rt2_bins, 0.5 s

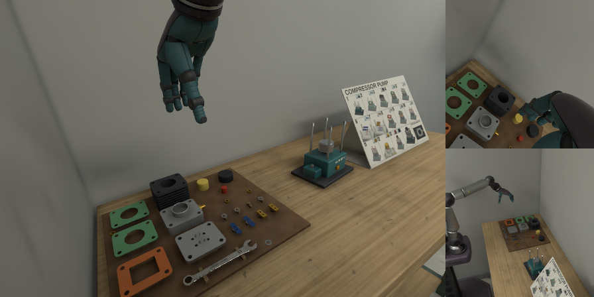R 506 173 344, -1 -1 -100, 100 7 -1, 94, tips 15 -7 125, 21 102 125, 4 104 126, -12 104 122, -28 102 103. Base. Camera 177 278 417, 82 -41 -40, -48 -87 -9

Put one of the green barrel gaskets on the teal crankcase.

0 166 159 55 129 128 126 0 128 122 127 128 131 127 128 129 128 128 128 128 128 128 128 128 128 128
